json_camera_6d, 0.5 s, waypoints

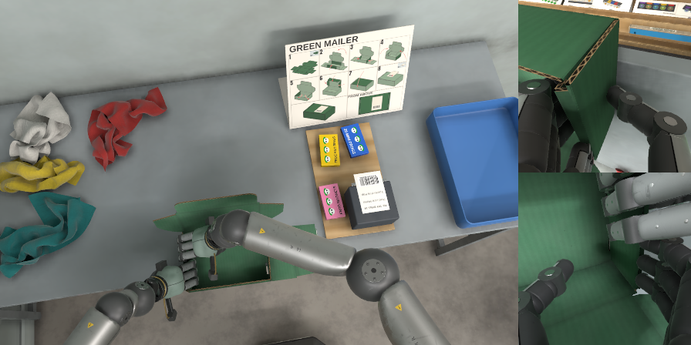R -161 204 1225, -39 31 87, -91 1 -41, 63, tips 0 -40 145, 23 40 146, 0 40 146, -23 39 147. L -199 265 1246, 31 -8 95, -94 13 32, 5, tips 0 10 143, 23 -12 145, 0 -13 146, -23 -13 147. Base. Camera 1302, 0 -32 -95
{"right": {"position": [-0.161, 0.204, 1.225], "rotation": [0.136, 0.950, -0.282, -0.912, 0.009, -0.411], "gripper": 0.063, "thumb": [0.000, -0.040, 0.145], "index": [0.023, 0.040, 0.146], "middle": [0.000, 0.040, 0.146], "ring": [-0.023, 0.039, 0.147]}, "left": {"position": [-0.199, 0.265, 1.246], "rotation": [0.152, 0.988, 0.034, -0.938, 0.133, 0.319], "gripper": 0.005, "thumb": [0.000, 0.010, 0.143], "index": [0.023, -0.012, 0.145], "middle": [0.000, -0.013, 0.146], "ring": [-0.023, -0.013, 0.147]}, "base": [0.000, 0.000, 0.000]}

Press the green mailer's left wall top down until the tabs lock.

{"right": {"position": [-0.156, 0.208, 1.238], "rotation": [0.135, 0.950, -0.283, -0.915, 0.009, -0.404], "gripper": 0.051, "thumb": [0.000, -0.041, 0.145], "index": [0.023, 0.038, 0.147], "middle": [0.000, 0.038, 0.147], "ring": [-0.023, 0.039, 0.147]}, "left": {"position": [-0.199, 0.265, 1.246], "rotation": [0.152, 0.988, 0.032, -0.938, 0.134, 0.320], "gripper": 0.000, "thumb": [0.000, 0.001, 0.139], "index": [0.023, -0.006, 0.143], "middle": [0.000, -0.009, 0.145], "ring": [-0.023, -0.007, 0.144]}, "base": [0.000, 0.000, 0.000]}
